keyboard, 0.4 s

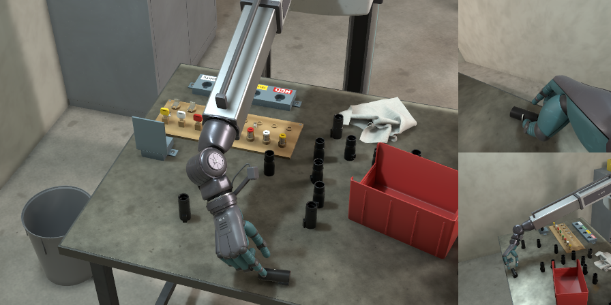R 39 1151 969, 60 79 -11, -18 0 -98, 18, tips 15 20 122, 15 71 123, 6 36 87, -9 31 78, -18 32 70. Base. Camera 1192, -2 66 75, 100 3 0

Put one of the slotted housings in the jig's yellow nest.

> d1 f27 s1 x10 thumb 0 5 0 index 0 -1 0
